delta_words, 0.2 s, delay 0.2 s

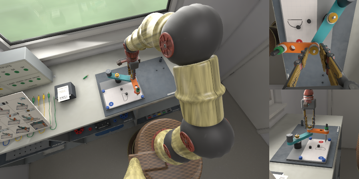R -13 729 473, 0 100 -1, -37 0 93, 36. Camera 875, 0 90 44, 100 0 0

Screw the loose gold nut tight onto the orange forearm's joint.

R right 0 ccw 54
